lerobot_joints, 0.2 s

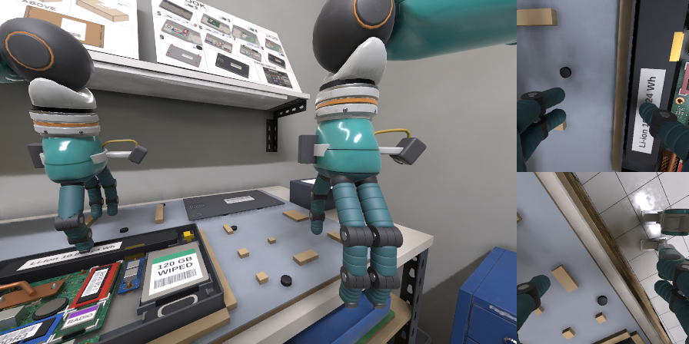R joints 116 59 -84 127 94 -79 -87, 380 -91 858, 0 1 -100, -100 1 0, 103, tips 0 -61 145, 12 59 147, -12 59 147. L joints 87 82 -59 128 -103 88 -86, 456 266 854, 21 11 -97, -87 -43 -24, 71, tips 0 44 145, 12 -44 146, -12 -44 147. Torso joints 391. Base. Head 0 8. Camera 188 0 977, 99 0 -14, 0 -100 0
{"right_j1.pos": 115.6, "right_j2.pos": 59.4, "right_j3.pos": -84.0, "right_j4.pos": 127.5, "right_j5.pos": 93.8, "right_j6.pos": -78.8, "right_j7.pos": -86.8, "right_grip.pos": 82, "right_thumb_x.pos": 0.0, "right_thumb_y.pos": -60.8, "right_thumb_z.pos": 145.2, "right_index_x.pos": 11.5, "right_index_y.pos": 59.3, "right_index_z.pos": 146.6, "right_middle_x.pos": -11.5, "right_middle_y.pos": 59.0, "right_middle_z.pos": 146.6, "left_j1.pos": 87.1, "left_j2.pos": 82.1, "left_j3.pos": -59.4, "left_j4.pos": 128.0, "left_j5.pos": -103.1, "left_j6.pos": 87.8, "left_j7.pos": -86.0, "left_grip.pos": 56, "left_thumb_x.pos": 0.0, "left_thumb_y.pos": 44.0, "left_thumb_z.pos": 144.5, "left_index_x.pos": 11.5, "left_index_y.pos": -44.2, "left_index_z.pos": 146.4, "left_middle_x.pos": -11.5, "left_middle_y.pos": -44.3, "left_middle_z.pos": 146.6, "t1.pos": 391.2, "forward.pos": 0.0, "left.pos": 0.0, "turn_left.pos": 0.0, "pan.pos": -0.1, "tilt.pos": 7.9}

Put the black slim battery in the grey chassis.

{"right_j1.pos": 115.7, "right_j2.pos": 59.4, "right_j3.pos": -83.9, "right_j4.pos": 127.4, "right_j5.pos": 93.9, "right_j6.pos": -78.9, "right_j7.pos": -86.9, "right_grip.pos": 82, "right_thumb_x.pos": 0.0, "right_thumb_y.pos": -60.5, "right_thumb_z.pos": 145.2, "right_index_x.pos": 11.5, "right_index_y.pos": 59.7, "right_index_z.pos": 146.5, "right_middle_x.pos": -11.5, "right_middle_y.pos": 58.9, "right_middle_z.pos": 146.5, "left_j1.pos": 87.1, "left_j2.pos": 82.2, "left_j3.pos": -59.5, "left_j4.pos": 128.1, "left_j5.pos": -103.5, "left_j6.pos": 87.9, "left_j7.pos": -85.7, "left_grip.pos": 58, "left_thumb_x.pos": 0.0, "left_thumb_y.pos": 45.4, "left_thumb_z.pos": 145.1, "left_index_x.pos": 11.5, "left_index_y.pos": -44.2, "left_index_z.pos": 146.2, "left_middle_x.pos": -11.5, "left_middle_y.pos": -44.3, "left_middle_z.pos": 147.1, "t1.pos": 390.7, "forward.pos": 0.1, "left.pos": 0.0, "turn_left.pos": 0.0, "pan.pos": -0.1, "tilt.pos": 8.0}
